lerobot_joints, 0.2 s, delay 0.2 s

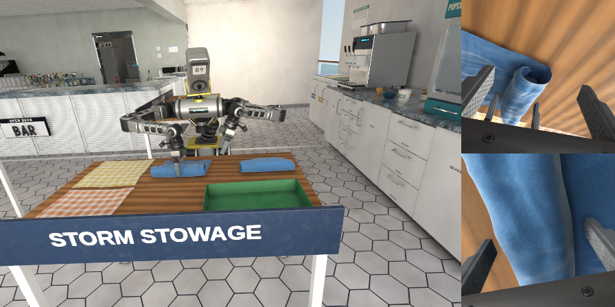R joints 89 28 -94 100 88 -86 -18, 429 -75 838, 0 1 -100, -100 0 0, 97. L joints 80 56 -69 116 100 -81 -21, 409 147 934, 8 -42 -91, 98 17 0, 92. Torso joints 321. Base. Camera 1579 246 1377, -93 -4 -38, -2 100 -6
{"right_j1.pos": 88.6, "right_j2.pos": 27.9, "right_j3.pos": -93.5, "right_j4.pos": 100.0, "right_j5.pos": 88.2, "right_j6.pos": -85.7, "right_j7.pos": -17.8, "right_grip.pos": 89, "left_j1.pos": 80.4, "left_j2.pos": 56.4, "left_j3.pos": -68.7, "left_j4.pos": 115.6, "left_j5.pos": 99.8, "left_j6.pos": -80.8, "left_j7.pos": -21.4, "left_grip.pos": 83, "t1.pos": 321.3, "forward.pos": 0.0, "left.pos": 0.0, "turn_left.pos": 0.0}

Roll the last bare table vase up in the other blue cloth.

{"right_j1.pos": 88.6, "right_j2.pos": 27.9, "right_j3.pos": -93.6, "right_j4.pos": 100.2, "right_j5.pos": 88.0, "right_j6.pos": -85.6, "right_j7.pos": -17.6, "right_grip.pos": 86, "left_j1.pos": 80.4, "left_j2.pos": 56.4, "left_j3.pos": -68.7, "left_j4.pos": 115.5, "left_j5.pos": 99.8, "left_j6.pos": -80.8, "left_j7.pos": -21.4, "left_grip.pos": 83, "t1.pos": 321.3, "forward.pos": 0.0, "left.pos": 0.0, "turn_left.pos": 0.0}
